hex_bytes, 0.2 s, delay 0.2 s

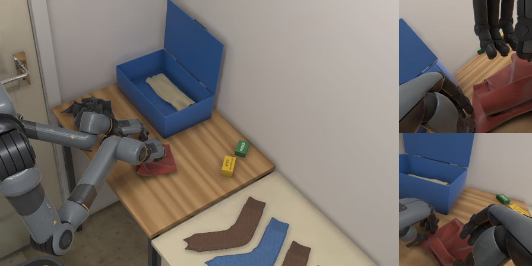R -91 1359 1256, -25 90 37, 83 0 56, 34, tips 17 22 124, 26 72 124, 6 72 125, -15 72 121. L -117 1419 1364, 31 94 13, -85 34 -40, 6, tips 17 -35 123, 24 -57 124, 6 -57 124, -13 -57 121. Base. Camera 2242, 5 70 71, 100 -7 0

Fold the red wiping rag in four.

80B7F082D800800800A54800800800800800800800800800800800800800800800800800800E3D80B7EC7FF800800800800800800800800800800800800
